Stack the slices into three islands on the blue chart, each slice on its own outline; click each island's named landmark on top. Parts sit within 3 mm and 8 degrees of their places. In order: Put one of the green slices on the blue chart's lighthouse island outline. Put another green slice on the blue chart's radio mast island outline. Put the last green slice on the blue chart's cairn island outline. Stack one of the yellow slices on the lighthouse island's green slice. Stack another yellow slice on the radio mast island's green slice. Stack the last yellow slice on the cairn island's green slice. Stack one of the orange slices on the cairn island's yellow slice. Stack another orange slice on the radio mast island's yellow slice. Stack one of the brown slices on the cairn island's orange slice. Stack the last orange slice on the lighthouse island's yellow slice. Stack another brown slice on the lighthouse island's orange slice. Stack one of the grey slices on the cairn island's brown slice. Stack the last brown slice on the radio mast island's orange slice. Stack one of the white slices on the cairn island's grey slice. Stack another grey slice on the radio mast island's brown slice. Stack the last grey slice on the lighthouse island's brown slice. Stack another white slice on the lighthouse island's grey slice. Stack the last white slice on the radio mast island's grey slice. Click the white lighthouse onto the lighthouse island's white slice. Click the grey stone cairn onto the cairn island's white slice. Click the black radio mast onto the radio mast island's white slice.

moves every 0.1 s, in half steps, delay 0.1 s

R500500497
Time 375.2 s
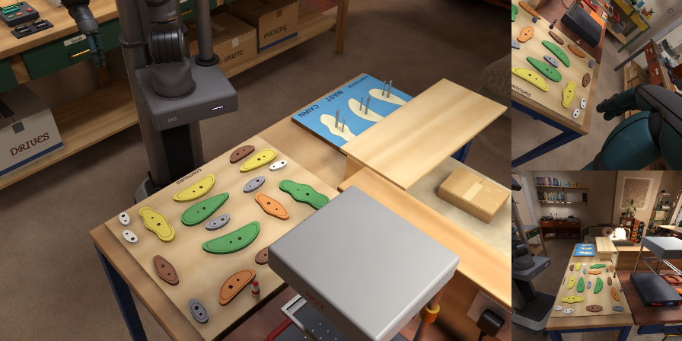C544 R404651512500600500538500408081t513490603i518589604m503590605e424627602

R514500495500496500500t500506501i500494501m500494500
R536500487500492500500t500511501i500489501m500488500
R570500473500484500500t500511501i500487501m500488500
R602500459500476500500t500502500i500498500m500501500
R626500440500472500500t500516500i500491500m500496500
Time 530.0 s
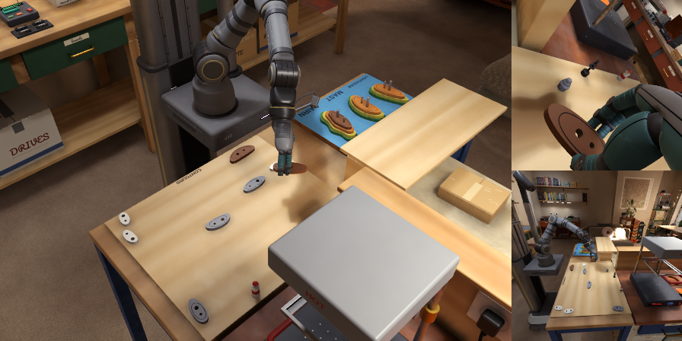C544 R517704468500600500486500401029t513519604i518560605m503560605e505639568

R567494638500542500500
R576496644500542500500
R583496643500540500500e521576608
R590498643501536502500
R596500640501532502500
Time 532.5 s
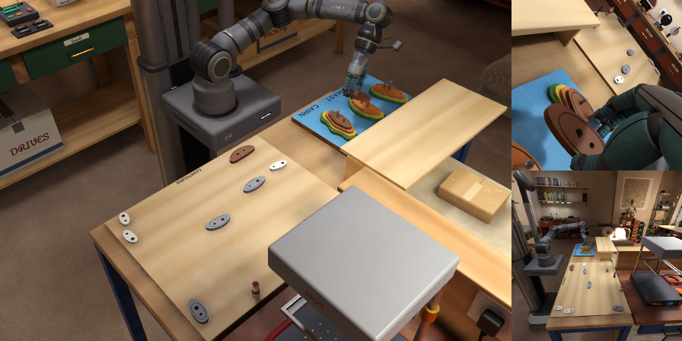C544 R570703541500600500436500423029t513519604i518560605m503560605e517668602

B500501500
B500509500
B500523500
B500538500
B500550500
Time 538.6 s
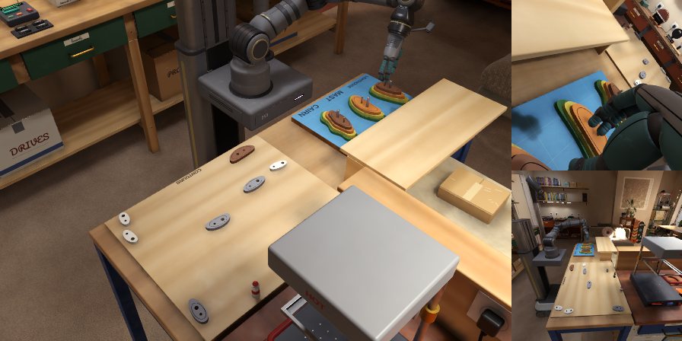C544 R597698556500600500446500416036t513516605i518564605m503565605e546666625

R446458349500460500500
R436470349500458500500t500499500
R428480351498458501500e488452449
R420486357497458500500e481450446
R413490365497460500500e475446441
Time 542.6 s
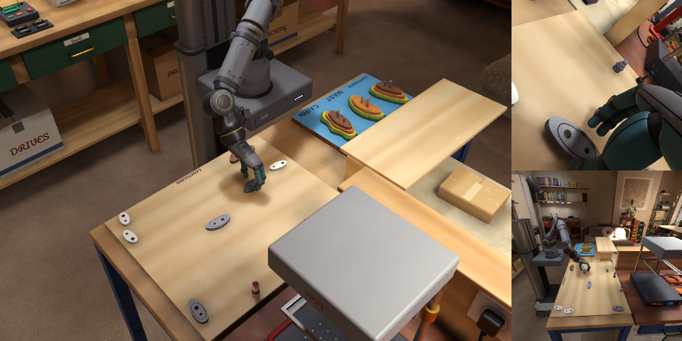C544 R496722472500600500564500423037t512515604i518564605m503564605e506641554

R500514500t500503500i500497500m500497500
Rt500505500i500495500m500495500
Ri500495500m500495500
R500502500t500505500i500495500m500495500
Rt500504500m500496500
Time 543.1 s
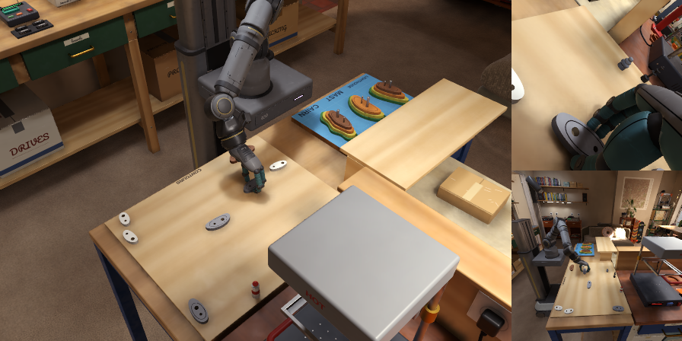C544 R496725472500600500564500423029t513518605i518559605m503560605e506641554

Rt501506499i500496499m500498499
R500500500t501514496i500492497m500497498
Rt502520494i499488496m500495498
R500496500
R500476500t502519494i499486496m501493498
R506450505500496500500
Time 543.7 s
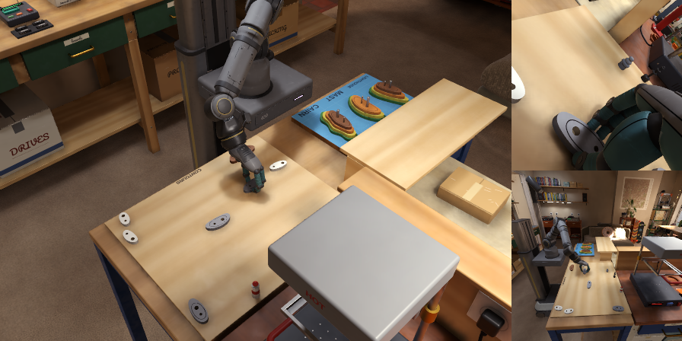C544 R496724472500600500563500423024t513521604i517558605m503558605e506641554

R527418522500484500500e505472542
R554400544500466500500
R585408571500448500500
R605430590500434500500
R621458604503424500500
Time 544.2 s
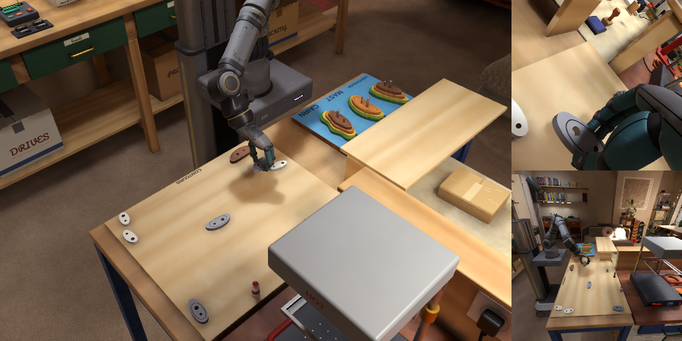C544 R506707481500600499578500438024t513521604i517557605m504558605e505633567

R626474607503420500500
R629488610503418500500
R629494610502418499500
R626498607502420499500
R620500602502422499500
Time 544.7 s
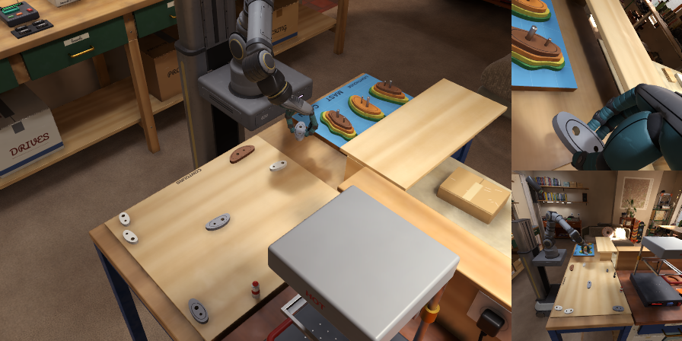C544 R533703504500600499600500492024t513521604i517557605m504558605e504629577

R610502592502430499500
R595502580502438499500
R577504567502450499500
R562506553502460499500
R544510537500472500500
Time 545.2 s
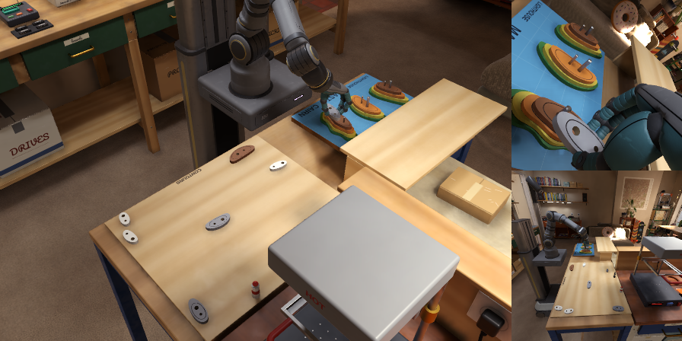C544 R553703521500600500593500536024t513521604i517557605m504558605e507630578

R528512524500482500500
R514508512
R505504504
hold
hold
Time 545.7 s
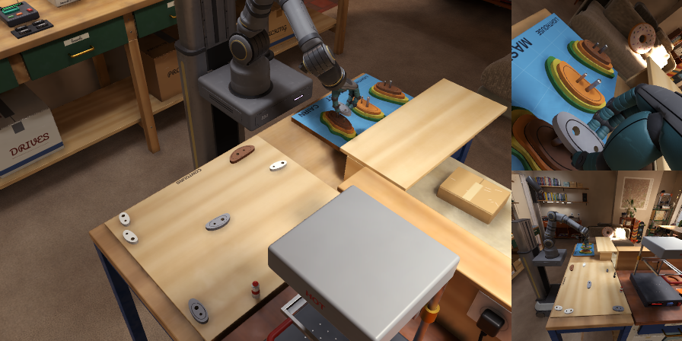C544 R560705526500600500588500548024t513521604i517557605m504558605e509630577

hold
hold
Rt501519494
R499500498
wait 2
R499502498500498500500
R499506498500496500500
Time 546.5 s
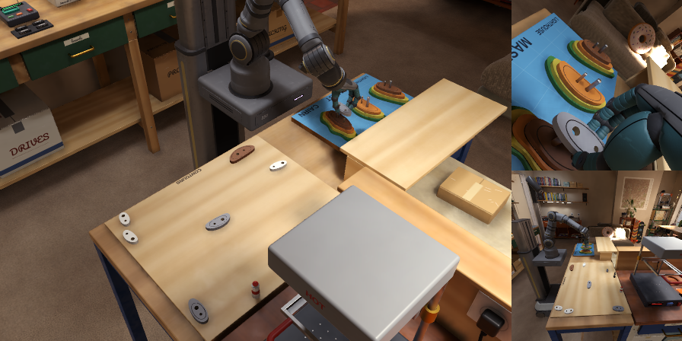C544 R560705526500600500588500548024t513521604i517557605m504558605e509630577

R499510498500494500500
R499512498
R499514498
R499514498
R499514498
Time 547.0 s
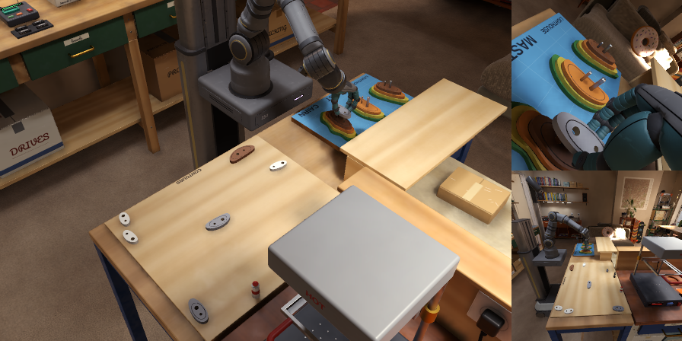C544 R559707526500600500586500551024t513521604i517557605m504558605e510631576

R500514500
R500514500
R500514500e512504499
R499514498
R500514500
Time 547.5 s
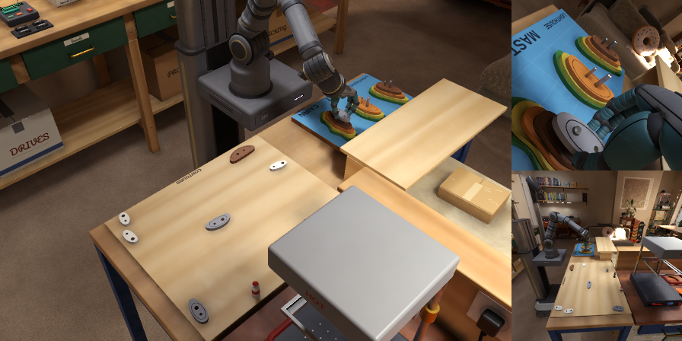C544 R559710526500600500586500551024t513521604i517557605m504558605e511631576

R499514498
R499510498
R499506498
hold
hold
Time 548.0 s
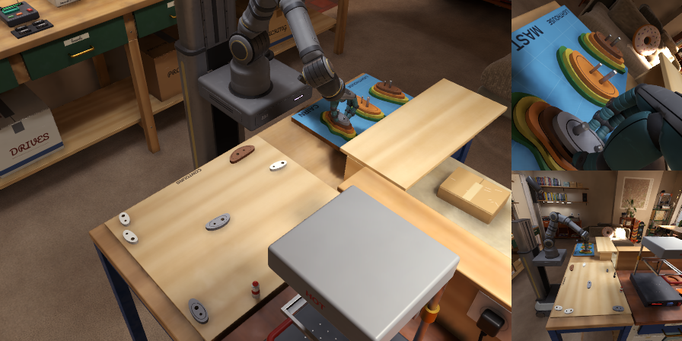C544 R559713526500600500586500551024t513521604i517557605m504558605e513632575

hold
Rt500510498i500493499m500497499
Rt500499500i500499500m500499500
Ri500501500m500501500
Rt500499500i500501500m500502500
Rt500499500i500502500m500502500
Rt500499500m500502500
Rt500499500m500501500
Rt500498500
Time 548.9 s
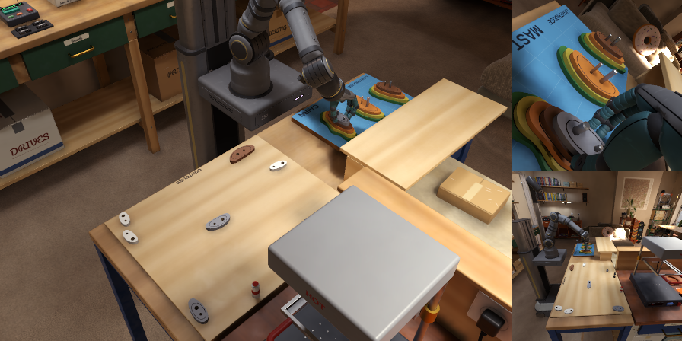C544 R559713526500600500586500551030t513518604i517561605m504561605e513632575

R500488500t500495500i500504500m500504500
R500464500
R477448513500504500500
R437442533500508500500
R394456537502518499500t500498500i500502500m500502500
R364474517502528499500
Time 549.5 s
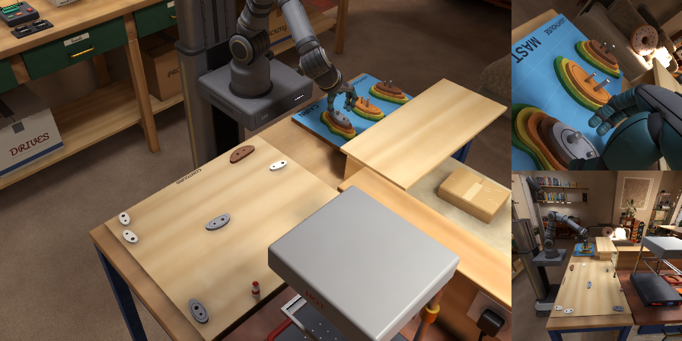C544 R554705529500600499588500548038t512514604i517565605m504565605e503628583

R347492482501542502500
R345500451501554502500
R349502430501568502500
R354504416501582502500
R359512412501594502500
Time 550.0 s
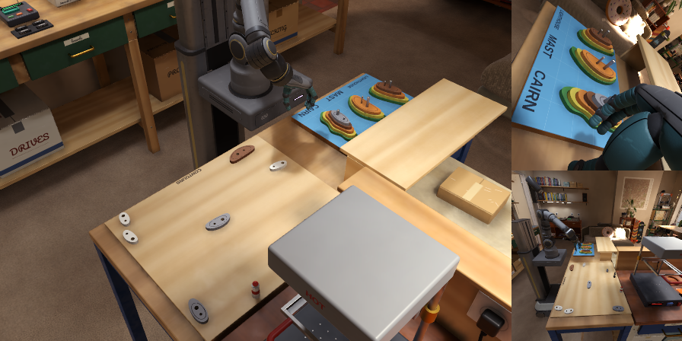C544 R522703523501600500599499513041t512512604i517566605m504566605e492627588

R361522413501602502500
R372538422501602502500
R387552436500596503500
R412564455498578501500
R438568472498556501500
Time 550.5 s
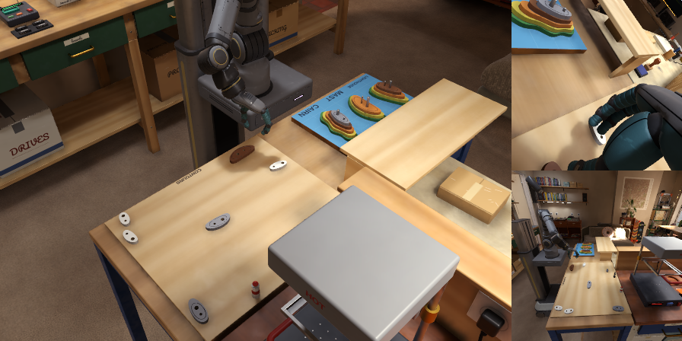C544 R496708508501600501586500450041t512512604i517566605m504566605e493627585

R462564484498536501500
R481552492
R492534496500508503500
hold
hold
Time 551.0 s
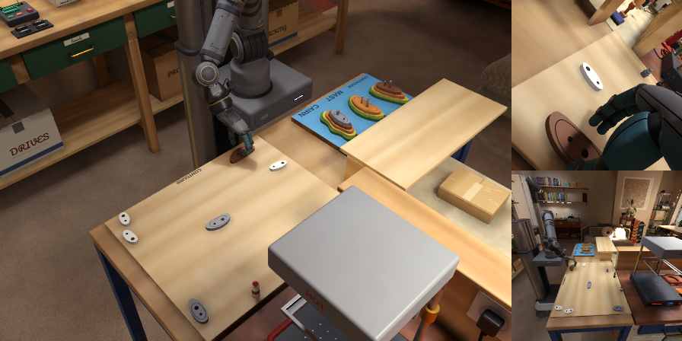C544 R487721504500600500569500428041t512512604i517566605m504566605e496628577

hold
R502500499500500500500
hold
R502506499
R502516499
R502522499
hold
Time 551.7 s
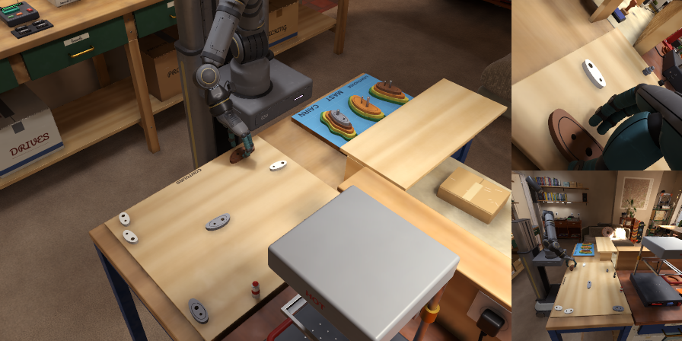C544 R487722504500600500569500428041t512512604i517566605m504566605e496629576

R499508498t500506500i500495500m500495500
R499504498
Ri500495500m500495500
R502502499t500504500i500496500m500495500
Rt501506499i500496499m500498499
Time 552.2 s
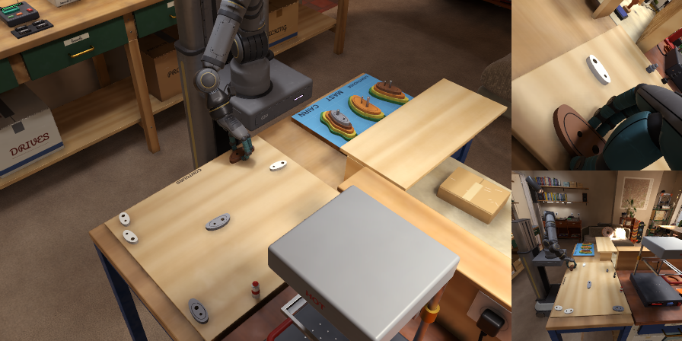C544 R487725504500600500569500428033t512517604i517562605m504562605e497629574

Rt501514497i500491498m500497499
Rt502521494i500488497m500495498
Rt502520495
R500490500t502520495i500486497m500493498
R500468500
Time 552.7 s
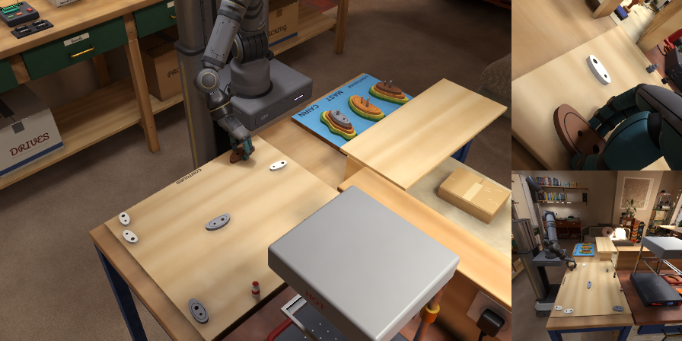C544 R487725504500600500569500428029t513519604i518561605m504561605e497629574

R516440505500486500500
R541414517500466500500
R573408532500442500500
R601420548500422500500
R621442558502410499500
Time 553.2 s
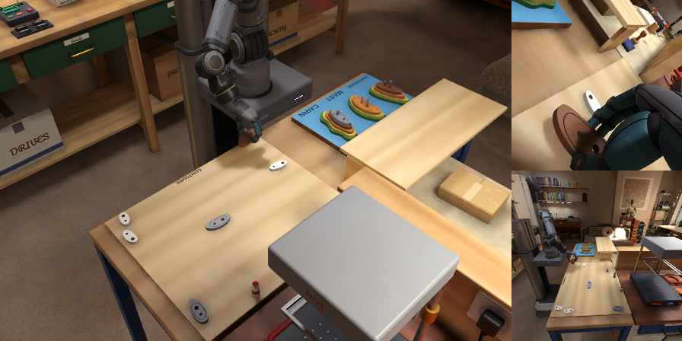C544 R495710507500600499583500445029t513519604i518560605m503561605e493627584

R635462563502406499500
R640476566502408499500
R643486566502414499500
R644492568502422499500
R644498568502430499500
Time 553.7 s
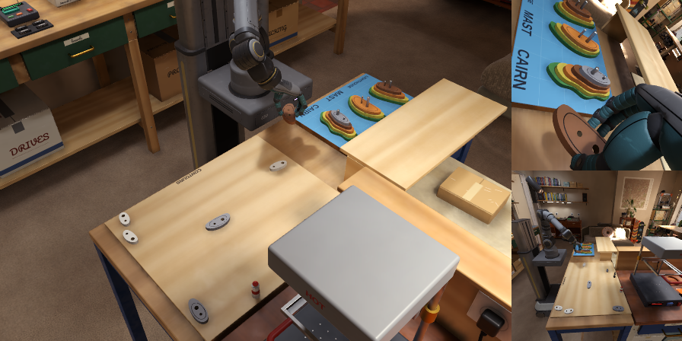C544 R527703522500600500599500514029t513519604i518560605m503561605e494627587

R644500568502438499500
R643500566502446499500
R639500565502456499500
R632500562500464500500
R620500556499474498500
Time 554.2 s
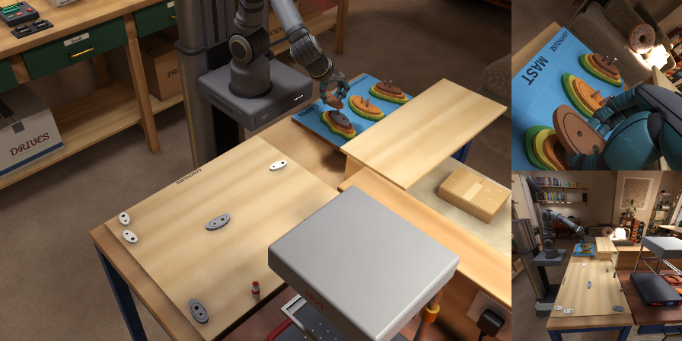C544 R555703535499600500587500549029t513519604i518560605m503561605e500627585

R605500550500480497500
R587502541500488497500
R571506533502492499500
R554508524e530506500
R536512517500496500500
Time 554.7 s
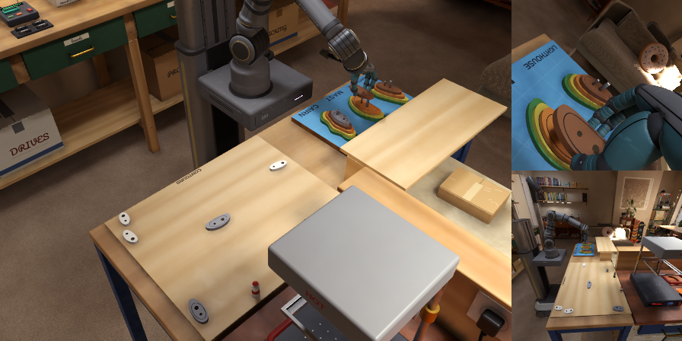C544 R576703545500600500580500559029t513519604i518560605m503561605e509629582

R522510508
hold
R502502499
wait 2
R499502498
R499504498500502497500
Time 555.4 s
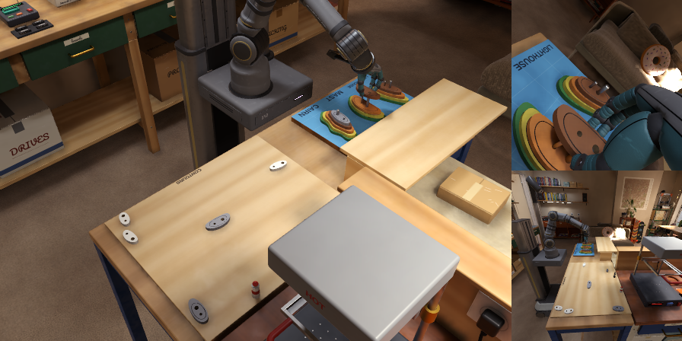C544 R580705547500600500580500560029t513519604i518560605m503561605e512630582

R499510498
R499512498500502500500
R499514498
R499512498
R499512498
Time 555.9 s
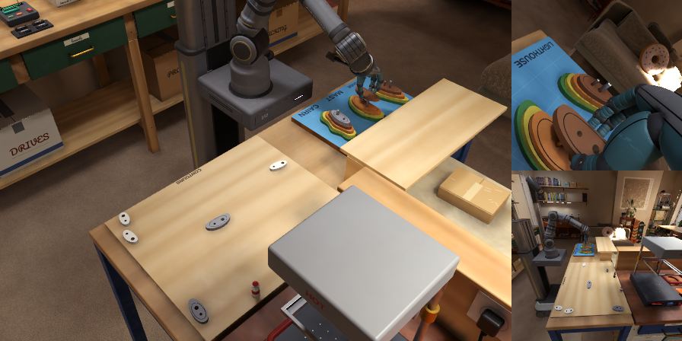C544 R580708546500600500580500560029t513519604i518560605m503561605e513630582

R499514498
R500514500
R500514500
R500514500
R499514498
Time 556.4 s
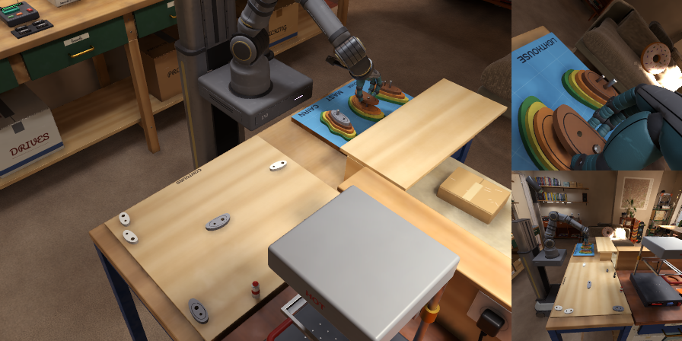C544 R580710547500600500580500560029t513519604i518560605m503561605e514630581

R499514498
R499512498
R499512498
R499514498
R499514498
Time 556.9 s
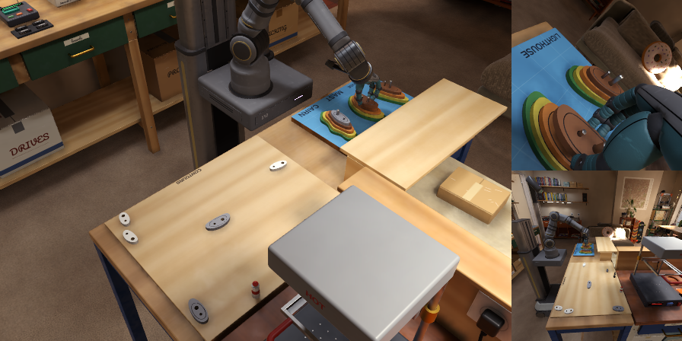C544 R580714547500600500580500560029t513519604i518560605m503561605e515631581

hold
hold
hold
Rt501516496i499489497m500495499
Rt500506499i500496499m500498500
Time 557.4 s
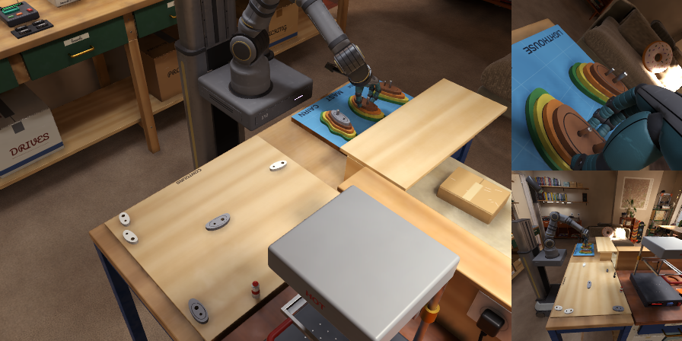C544 R580715546500600500580500560029t513519604i518560605m503561605e515631580

Rt500499500i500501500m500501500
R502500499t500499500
Rt500499500i500502500m500502500
Rt500498500i500502500m500502500
R499500498i500502500m500502500
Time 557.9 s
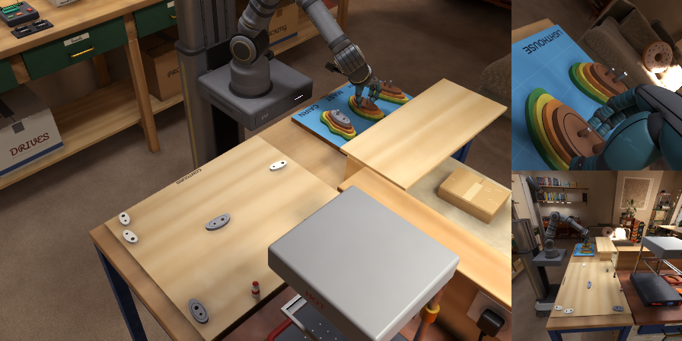C544 R580715546500600500580500560033t512516604i518562605m503563605e516631580

Rm500501500
R499498498t500498500i500502500m500501500
R499480498t500496500i500504500m500503500
R497456492500504500500
R487432467500518500500
R474416434500536500500t501503500i500497500m500497500
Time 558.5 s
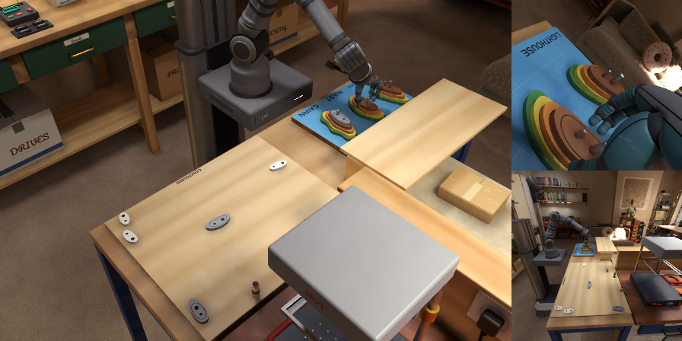C544 R579711546500600500581500558042t512512604i518567605m503567605e513630581

R456424400500554500500t501506500i500495500m500495500
R440442380500568500500i500495500m500495500
R425464371500576500500t500502500i500498500m500499500
R412478371500580500500t500508499i500494499m500497499
R403488378500582500500t500501500i500498500m500499500
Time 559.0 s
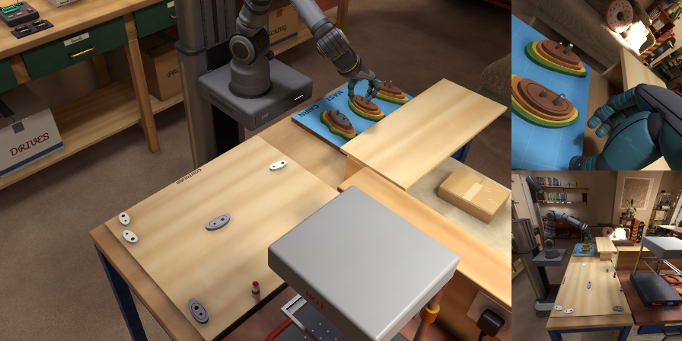C544 R568698524500600500598500518033t513517604i518562605m503562605e506629581

R392494387500582500500t500508498i500494499m500496499
R382496397500582500500t500498500i500501500m500500501
R374498406500582500500
R366504419498582501500m500501500
R362512430498580501500
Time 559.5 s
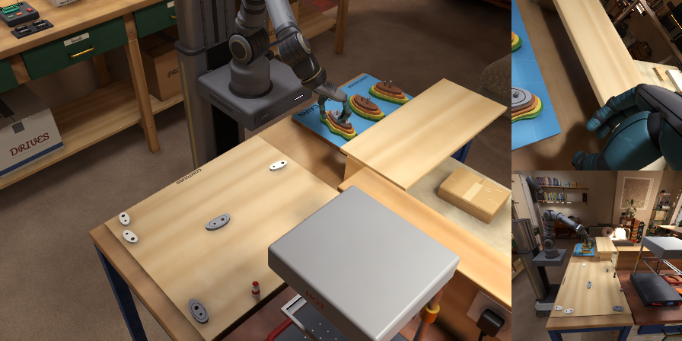C544 R543697500500600501590500457028t513520604i518560605m503561606e501628582

R363532444498576501500
R373554457498568501500
R400576472500554500500
R430588481500538500500
R459588489501522502500e531512465
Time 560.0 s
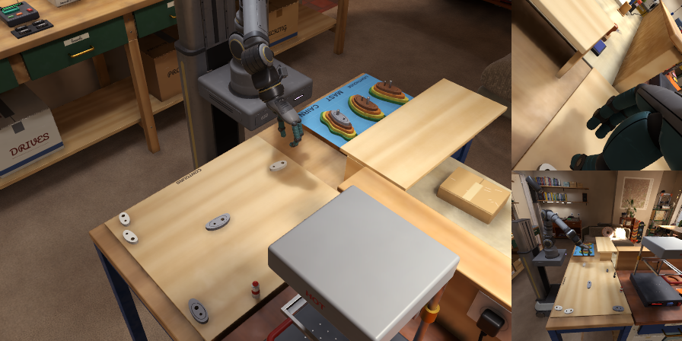C544 R518705491501600500560500420029t513518604i518560605m503561605e498627582

R478578494500512503500
R488560497500506503500
R494542499
R497524500
hold
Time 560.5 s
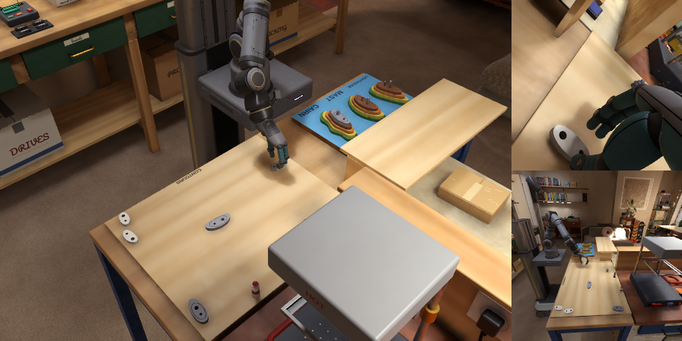C544 R512721490500600500551500414029t513518604i518560605m503561605e504630575

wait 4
R502500499
hold
hold
R502510499
R502518499
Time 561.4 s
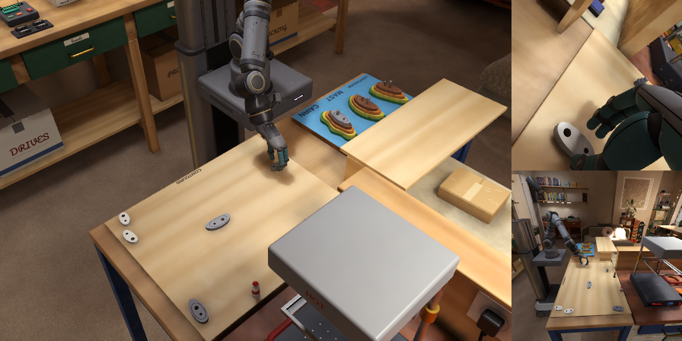C544 R512722490500600500551500414029t513518604i518560605m503561605e504630574

R502520499
Rt500502500i500498500m500498500
R502506499t500504500i500496500m500496500
R500504500t500504500m500496500
Rt500504500i500496500m500496500
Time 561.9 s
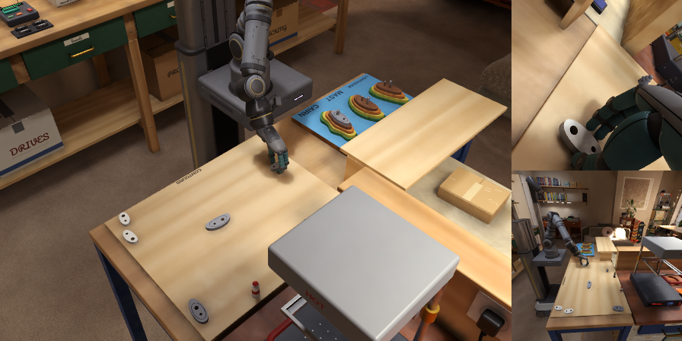C544 R512725490500600500551500414023t513521604i518557605m503557605e505631572

Rt500503500i500496500m500496500
Rt500503500i500496500m500496500
Ri500498500m500500499
Rt501510497i499494498m500498499
R500496500t501518494i499489496m500496498
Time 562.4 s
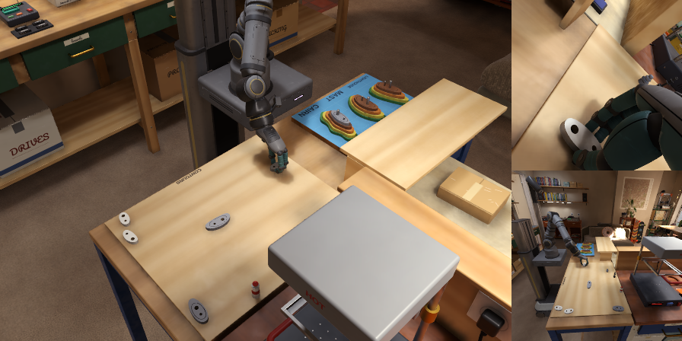C544 R512725490500600500551500414020t513523604i518556606m503555605e505631573

R502476499t502518494i499488496m500495498
R507448502500496500500t502518494i500487496m500493498
R525416516499478498500
R544398534500456500500
R569408553500432500500
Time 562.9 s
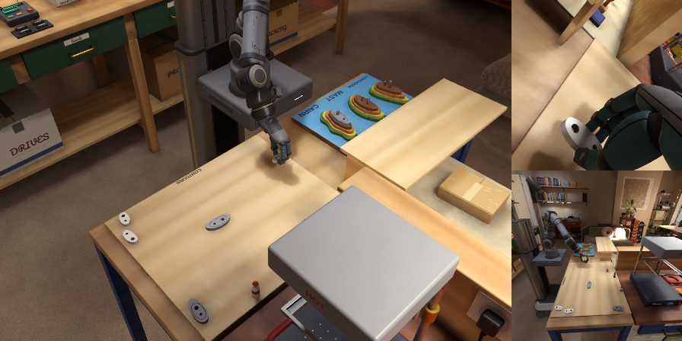C544 R515715491500600500557500418017t513525604i518555605m503554605e502629577

R586430565501414502500
R603458577500398500500
R612476585502390499500
R616490587502386499500
R613496587502388499500
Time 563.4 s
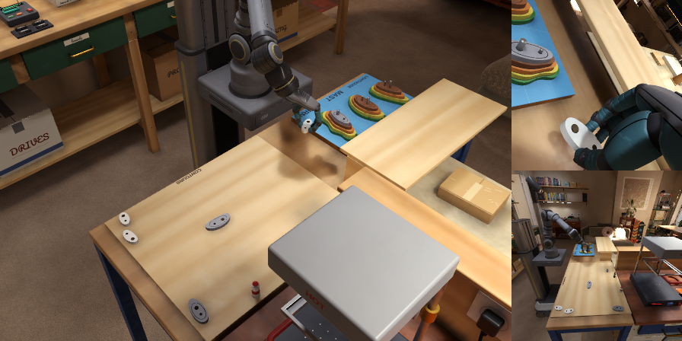C544 R535703506500600500596500472017t513525604i518554605m503554605e498627583

R604500579502398499500
R592502570502410499500
R577506557502426499500
R561508546502440499500t501515495i499490497m501496498
R543510533502456499500t501512497i499492498m501497499
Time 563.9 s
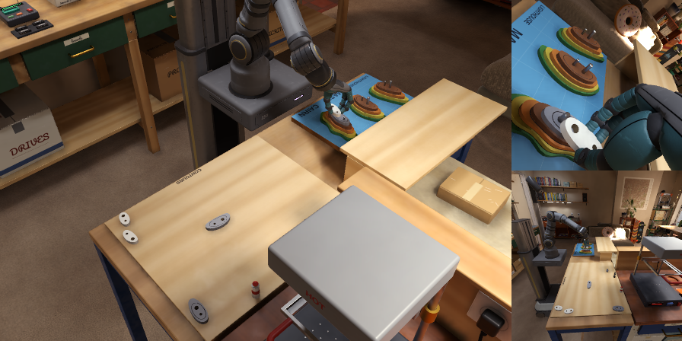C544 R556703523500600500590500544017t513525604i518555605m503554605e509630577

R527512522502472499500
R516510511502484499500
Rt501513496
hold
hold
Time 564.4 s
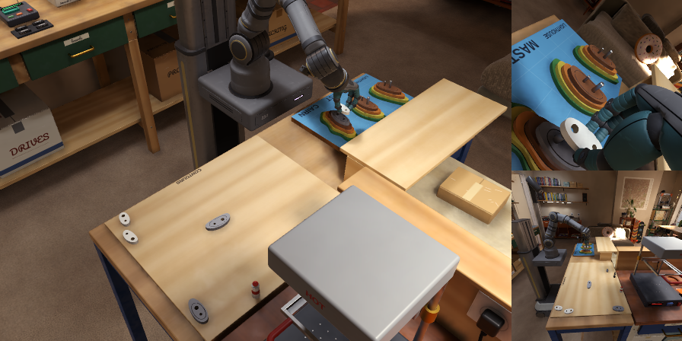C544 R560705526500600501583499555017t513525604i518555605m504554605e511631575

hold
hold
hold
R498500497
hold
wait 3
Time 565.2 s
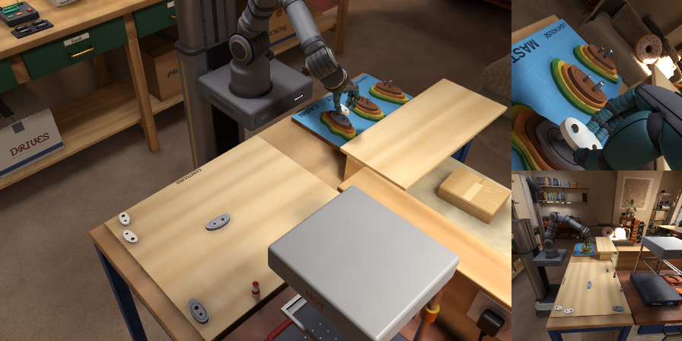C544 R560705525500600501583499555017t513525604i518555605m504554605e511631575

R500500500498502501500
R497504500
R497510500500504500500
R499512498
R499514498500502500500
R500514500
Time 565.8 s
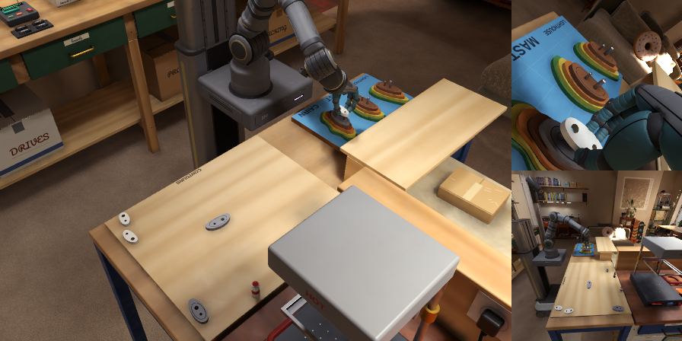C544 R560707525500600500584500554017t513525604i518555605m504554605e511631575

R500514500
R500514500
R499514498
R499512498
R499508498
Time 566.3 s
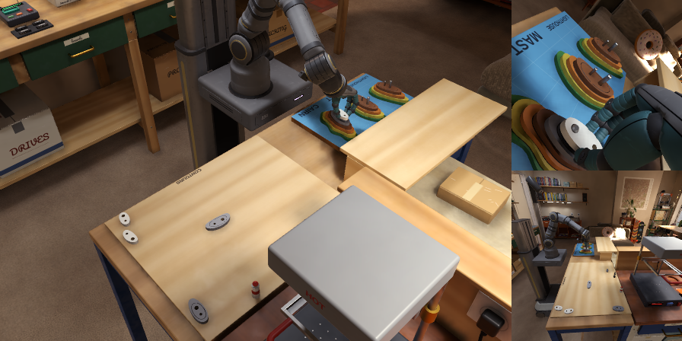C544 R560710525500600500584500554017t513525604i518555605m504554605e512632575

hold
hold
hold
Rt501509498i500493498m500497499
Rt500502500i500498500m500499500
Rt500499500i500501500m500501500
